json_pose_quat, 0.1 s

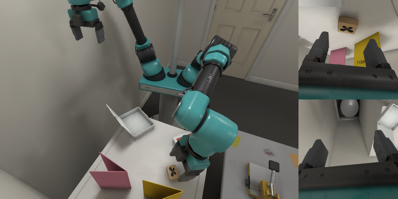R 528 -287 1311, 0 0 -100, 0 100 0, 94. L 822 167 1059, 16 -31 -94, 88 48 -1, 72. Camera 1049 134 1550, -69 -22 -69, -30 95 0
{"right": {"position": [0.528, -0.287, 1.311], "rotation": [0.000, 0.000, -1.000, 0.000], "gripper": 0.094}, "left": {"position": [0.822, 0.167, 1.059], "rotation": [0.148, 0.502, 0.847, -0.093], "gripper": 0.072}}

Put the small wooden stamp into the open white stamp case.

{"left": {"position": [0.822, 0.167, 1.056], "rotation": [0.148, 0.501, 0.847, -0.092]}}
